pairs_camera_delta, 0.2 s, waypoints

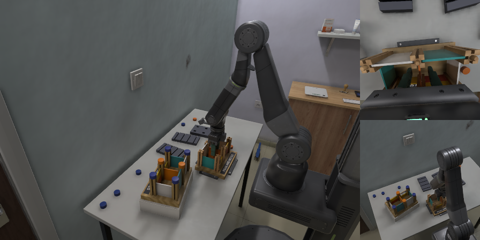R 179 158 1145, -1 88 48, 47 -42 78, 41. Base. Camera 747, 1 -88 -47

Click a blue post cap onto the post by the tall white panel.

position x=+0 y=-3 z=-2 | base forward=+0 left=+0 turn_left=+0.0
